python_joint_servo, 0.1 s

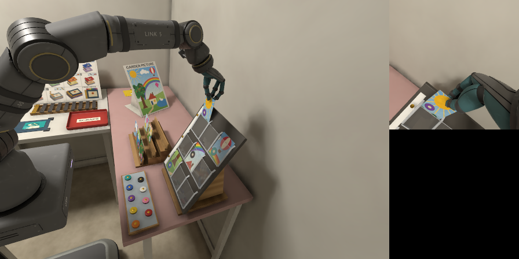R joints 15 37 36 59 -34 56 26, 647 49 360, 0 3 -100, 99 -12 0, 0, tips 12 33 104, 17 42 106, 3 45 105. Torso joints 579. Base. Camera 333 -450 611, 39 73 -56, 91 -40 11
arm.servo_j([0.263, 0.638, 0.626, 1.024, -0.594, 0.971, 0.461])
arm.gripper.move(0.000)
arm.move_thumb(0.012, 0.033, 0.104)
arm.move_index(0.017, 0.042, 0.106)
arm.move_middle(0.003, 0.045, 0.105)
torso.move(0.579)
base.move(0.000, 0.000, 0.000)

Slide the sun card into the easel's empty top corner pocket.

arm.servo_j([0.274, 0.631, 0.627, 1.047, -0.588, 0.955, 0.464])
arm.move_thumb(0.012, 0.031, 0.104)
arm.move_index(0.017, 0.043, 0.105)
arm.move_middle(0.003, 0.047, 0.105)
